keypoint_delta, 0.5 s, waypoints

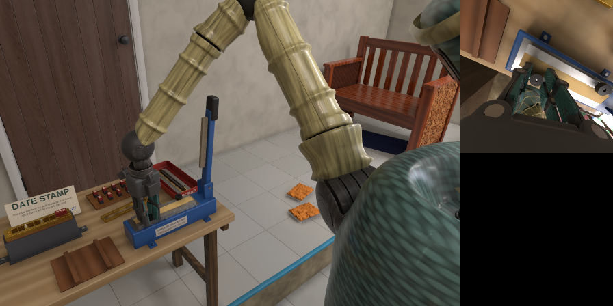R -242 604 760, 1 100 0, 67 -1 75, 26. Base. Camera 695, 0 46 89, 100 0 0

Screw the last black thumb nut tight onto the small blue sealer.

R499501500508499512494499488 B500500500
